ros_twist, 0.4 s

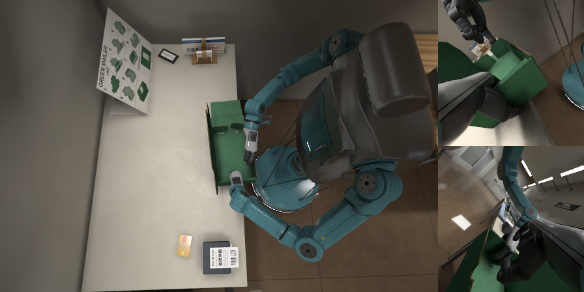R 364 54 118, 20 40 -89, 7 90 42, 30, tips 16 16 107, 16 78 108, 6 44 74. L 405 141 15, 0 -1 -100, -12 99 0, 8, tips 14 -35 124, 21 -55 123, 4 -60 123. Base. Camera 520 364 1218, -3 -32 -95, -100 2 3

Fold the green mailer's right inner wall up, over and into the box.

right_twist: {linear: {x: 0.006, y: -0.236, z: 0.034}, angular: {x: -0.09, y: 0.21, z: -0.06}}
right_gripper: {position: 0.030}
right_thumb: {thumb_x: 0.000, thumb_y: 0.000, thumb_z: 0.000}
right_index: {index_x: 0.000, index_y: 0.000, index_z: 0.000}
right_middle: {middle_x: 0.000, middle_y: 0.000, middle_z: 0.000}
left_twist: {linear: {x: 0.000, y: 0.000, z: 0.000}, angular: {x: 0.00, y: 0.00, z: 0.00}}
left_gripper: {position: 0.000}
left_thumb: {thumb_x: 0.000, thumb_y: 0.000, thumb_z: 0.000}
left_index: {index_x: 0.000, index_y: 0.000, index_z: 0.000}
left_middle: {middle_x: 0.000, middle_y: 0.000, middle_z: 0.000}
cmd_vel: {linear: {x: 0.000, y: 0.000}, angular: {z: 0.000}}
